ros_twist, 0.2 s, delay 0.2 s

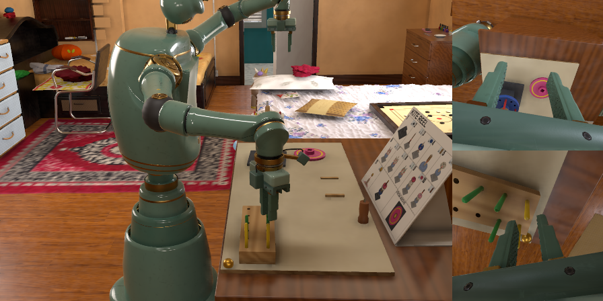R 399 -652 146, 0 0 -100, 50 -86 0, 25. L 462 344 375, 1 0 -100, 99 -11 1, 52. Base. Camera 382 -1775 730, -7 93 -35, 100 6 -3

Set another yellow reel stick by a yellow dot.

right_twist: {linear: {x: 0.001, y: 0.003, z: -0.001}, angular: {x: 0.00, y: 0.00, z: 0.00}}
right_gripper: {position: 0.025}
left_twist: {linear: {x: 0.000, y: 0.000, z: 0.000}, angular: {x: 0.00, y: 0.00, z: 0.00}}
left_gripper: {position: 0.052}
cmd_vel: {linear: {x: 0.000, y: 0.000}, angular: {z: 0.00}}
